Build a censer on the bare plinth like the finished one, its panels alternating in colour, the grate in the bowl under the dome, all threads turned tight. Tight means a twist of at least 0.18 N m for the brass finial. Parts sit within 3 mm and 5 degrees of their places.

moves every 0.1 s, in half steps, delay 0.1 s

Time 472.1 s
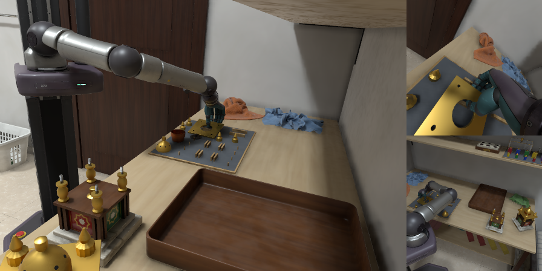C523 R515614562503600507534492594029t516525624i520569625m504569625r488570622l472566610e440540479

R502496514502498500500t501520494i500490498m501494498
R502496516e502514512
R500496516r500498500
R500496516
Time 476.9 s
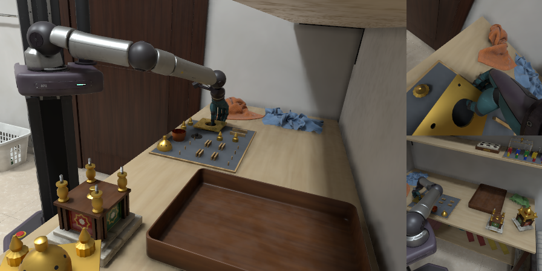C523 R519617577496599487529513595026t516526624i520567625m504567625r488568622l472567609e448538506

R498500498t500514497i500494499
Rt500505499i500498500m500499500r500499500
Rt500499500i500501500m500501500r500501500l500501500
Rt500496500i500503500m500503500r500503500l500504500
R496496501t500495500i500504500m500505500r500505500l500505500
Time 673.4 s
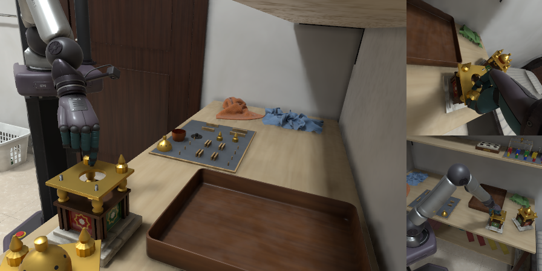C523 R442581395500600500555500417015t517526625i515568626m506545570r490540563l478540556e380466459

Rt484505500i514495500
Rt486507500i512493500
Rt495509499i505492499
Rt504512499i497489498
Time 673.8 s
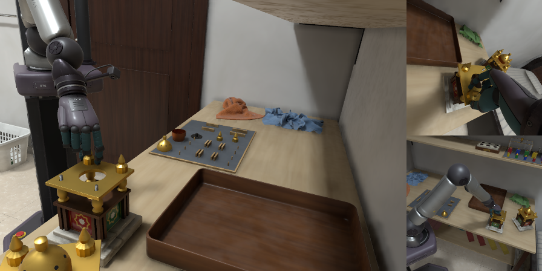C523 R442581394500600500555500417009t500530625i530563626m506545570r490540563l478540556e380466459

Rt510513498i493487497
Rt511508500i494491498
Rt511507499
Ri495492497
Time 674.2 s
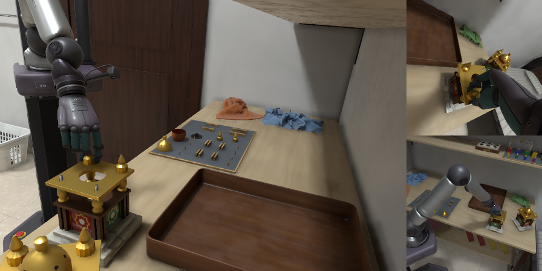C523 R442581394500600500555500417002t503535625i527558626m506545570r490540563l478540556e380466459

Rt511508497i495492496
Rt511509497i494492496
Rt512510497i494491496
Rt512511496i494490496
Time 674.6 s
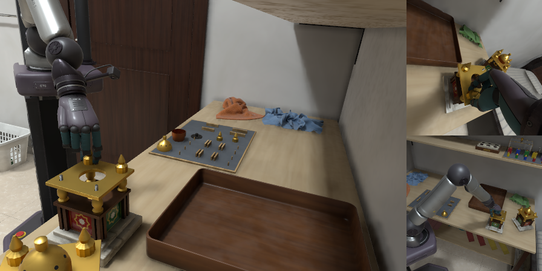C523 R442581394500600500555500417006t507532625i523561626m506545570r490540563l478540556e380466459

Rt511512496i495489496
Rt510513496
Rt505500500i498501500
Rt504497500i499504500
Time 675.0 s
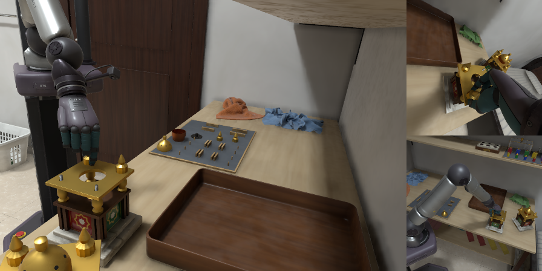C523 R442582394500600500555500417009t514530625i515563626m506545570r490540563l478540556e380466459

Rt502495500i499505500
Rt498496500i501504500
Rt491499500i508501500
Rt485504500i513496500
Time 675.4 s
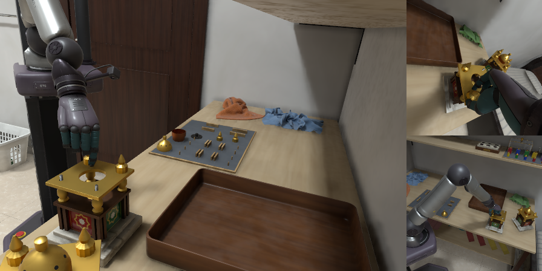C523 R442581394500600500555500417016t516526625i515568626m506545570r490540563l478540556e380466459

Rt485507500i514493500
Rt491509500i508492500
Rt501510499i500491498
Rt509513498i495488497
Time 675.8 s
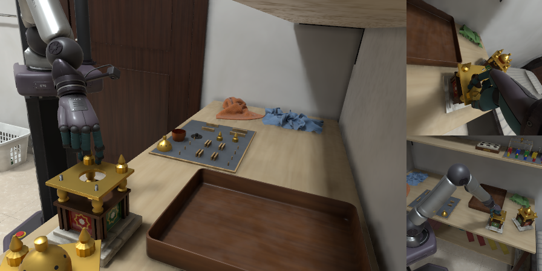C523 R442581394500600500555500417008t500531625i530562626m506545570r490540563l478540556e380466459

Rt510512498i493488496
Rt511507499i495491498
Ri495492497
Rt512507499i495492497
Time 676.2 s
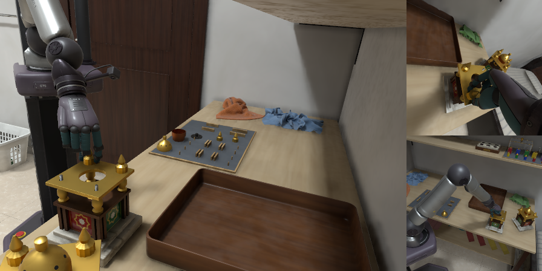C523 R442581394500600500555500417001t502536625i527558625m506545570r490540563l478540556e380466459

Rt512508497i494492496
Rt513509497i494491496
Rt513510496i494490496
Rt512512496i494489496
